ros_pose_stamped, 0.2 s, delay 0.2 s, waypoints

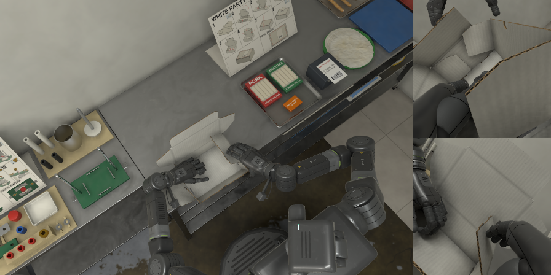R 405 -97 920, 44 12 -89, 86 22 45, 96, tips 15 -19 120, 20 113 120, 4 113 122, -13 113 118, -28 109 99. L 500 69 812, 3 -26 -97, 6 96 -26, 0, tips 65 -95 80, 23 -81 105, 5 -85 110, -13 -78 106, -32 -69 91. Base. Camera 52 235 2261, 36 -20 -91, -58 -81 -5
right_pose: {position: {x: 0.4054, y: -0.0973, z: 0.9204}, orientation: {x: 0.596, y: 0.769, z: 0.184, w: 0.141}}
right_gripper: {position: 0.0960}
right_thumb: {thumb_x: 0.0148, thumb_y: -0.0185, thumb_z: 0.1196}
right_index: {index_x: 0.0198, index_y: 0.1130, index_z: 0.1196}
right_middle: {middle_x: 0.0040, middle_y: 0.1128, middle_z: 0.1222}
right_ring: {ring_x: -0.0126, ring_y: 0.1130, ring_z: 0.1181}
right_little: {little_x: -0.0279, little_y: 0.1094, little_z: 0.0988}
left_pose: {position: {x: 0.5002, y: 0.0695, z: 0.8125}, orientation: {x: 0.026, y: 0.991, z: -0.131, w: 0.020}}
left_gripper: {position: 0.0000}
left_thumb: {thumb_x: 0.0646, thumb_y: -0.0953, thumb_z: 0.0801}
left_index: {index_x: 0.0227, index_y: -0.0806, index_z: 0.1048}
left_middle: {middle_x: 0.0046, middle_y: -0.0845, middle_z: 0.1102}
left_ring: {ring_x: -0.0133, ring_y: -0.0784, ring_z: 0.1059}
left_little: {little_x: -0.0320, little_y: -0.0688, little_z: 0.0914}
base: {forward: 0.0000, left: 0.0000, turn_left: 0.000}

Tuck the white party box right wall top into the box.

right_pose: {position: {x: 0.4086, y: -0.0870, z: 0.9111}, orientation: {x: 0.606, y: 0.763, z: 0.176, w: 0.144}}
right_index: {index_x: 0.0227, index_y: 0.1129, index_z: 0.1206}
right_middle: {middle_x: 0.0040, middle_y: 0.1129, middle_z: 0.1221}
right_ring: {ring_x: -0.0125, ring_y: 0.1131, ring_z: 0.1181}
right_little: {little_x: -0.0281, little_y: 0.1108, little_z: 0.0983}
left_pose: {position: {x: 0.4971, y: 0.0714, z: 0.7968}, orientation: {x: 0.022, y: 0.991, z: -0.134, w: -0.001}}
left_thumb: {thumb_x: 0.0641, thumb_y: -0.0966, thumb_z: 0.0784}
left_index: {index_x: 0.0226, index_y: -0.0805, index_z: 0.1047}
left_middle: {middle_x: 0.0042, middle_y: -0.0863, middle_z: 0.1136}
left_ring: {ring_x: -0.0133, ring_y: -0.0783, ring_z: 0.1058}
left_little: {little_x: -0.0320, little_y: -0.0687, little_z: 0.0913}
base: {forward: 0.0001, left: 0.0001, turn_left: 0.001}
